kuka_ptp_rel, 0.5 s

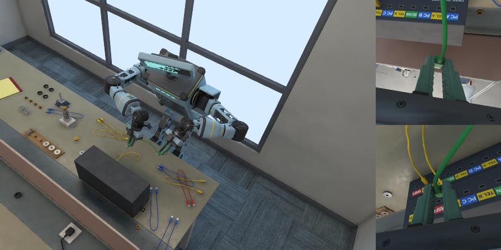R joints 130 4 -95 84 81 -89 95, 550 32 216, 33 -11 -94, 26 97 -2, 13. L joints 140 68 -95 125 70 -60 47, 552 264 328, 73 -23 -64, 30 96 0, 13. Torso joints 381. Base. Camera 1346 789 1568, -62 -31 -72, -55 82 12

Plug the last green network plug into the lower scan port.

R: PTP_REL {A1 -2.70, A2 0.32, A3 -10.84, A4 4.31, A5 -20.84, A6 12.48, A7 1.71}
R: GRIP(0.2)
L: PTP_REL {A1 -10.58, A2 -9.47, A3 -6.12, A4 3.37, A5 -21.97, A6 -6.67, A7 26.97}
L: GRIP(0.0)
